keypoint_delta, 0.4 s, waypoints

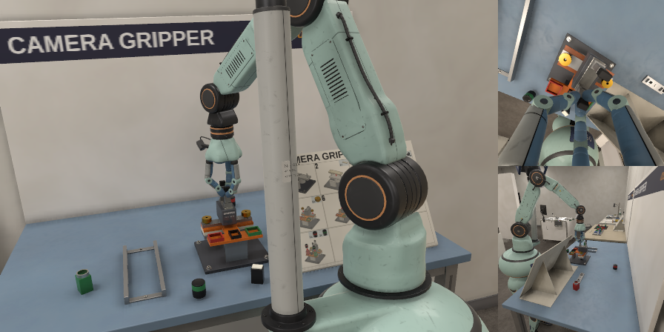R -76 394 1042, 1 100 1, 96 -1 28, 5, tips 0 -10 145, 10 5 145, -9 4 146. Base. Camera 574, -1 30 95, 100 4 0

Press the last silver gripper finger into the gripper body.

R501499501495499496504499498t500498500i502501500m498501500 B500500500
